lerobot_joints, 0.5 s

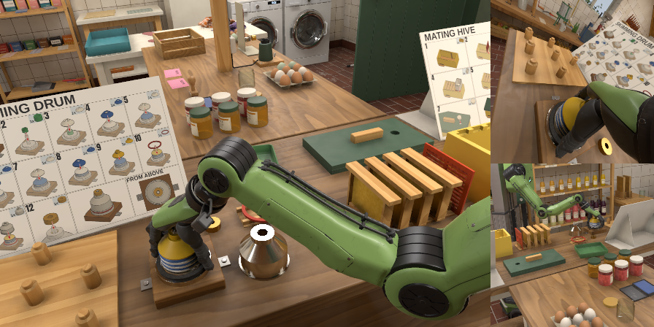R joints 32 -1 86 -81 -1, 645 -149 908, 0 0 -100, 100 2 0, 90, tips 15 -4 125, 21 100 126, 4 102 125, -12 97 122. Torso joints 725. Base. Camera 333 196 1362, 38 -76 -52, -91 -41 -7
{"j1.pos": 32.4, "j2.pos": -0.6, "j3.pos": 85.6, "j4.pos": -81.2, "j5.pos": -0.9, "grip.pos": 94, "thumb_x.pos": 15.2, "thumb_y.pos": -4.5, "thumb_z.pos": 125.3, "index_x.pos": 21.4, "index_y.pos": 100.4, "index_z.pos": 125.9, "middle_x.pos": 4.0, "middle_y.pos": 101.5, "middle_z.pos": 125.4, "ring_x.pos": -12.5, "ring_y.pos": 97.2, "ring_z.pos": 121.8, "t1.pos": 725.0, "forward.pos": 0.0, "left.pos": 0.0, "turn_left.pos": 0.0}

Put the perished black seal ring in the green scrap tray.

{"j1.pos": 33.5, "j2.pos": -0.6, "j3.pos": 87.4, "j4.pos": -84.0, "j5.pos": -0.9, "grip.pos": 90, "thumb_x.pos": 14.8, "thumb_y.pos": -2.3, "thumb_z.pos": 126.1, "index_x.pos": 21.3, "index_y.pos": 98.3, "index_z.pos": 126.5, "middle_x.pos": 4.0, "middle_y.pos": 101.6, "middle_z.pos": 125.5, "ring_x.pos": -12.5, "ring_y.pos": 96.9, "ring_z.pos": 121.8, "t1.pos": 725.1, "forward.pos": -0.2, "left.pos": 0.0, "turn_left.pos": 0.0}
